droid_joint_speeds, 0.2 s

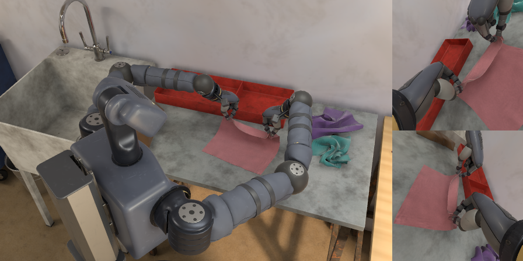R joints 81 9 -74 50 102 -73 -54, 632 21 88, 0 -3 -100, 0 100 -3, 0, tips 16 41 123, 18 55 124, 6 45 62, -10 43 56, -22 42 51. L joints 85 50 -87 109 56 -69 59, 577 191 91, -1 1 -100, -100 9 1, 0, tips 15 -40 123, 16 -55 124, 6 -45 63, -10 -43 56, -22 -42 51. Torso joints 608. Base. Camera -229 -694 1141, 43 59 -68, 77 -63 -6

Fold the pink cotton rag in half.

[-0.01, 0.00, 0.00, -0.01, 0.00, 0.00, -0.01, 1.00, 0.000, 0.000, 0.000, 0.000, 0.000, 0.000, 0.000, 0.000, 0.000, 0.000, 0.000, 0.000, 0.000, 0.000, 0.000, -0.02, 0.01, 0.01, -0.01, -0.01, 0.06, -0.02, 1.00, 0.000, 0.000, 0.000, 0.000, 0.000, 0.000, 0.000, 0.000, 0.000, 0.000, 0.000, 0.000, 0.000, 0.000, 0.000, 0.000, 0.000, 0.000, 0.00]
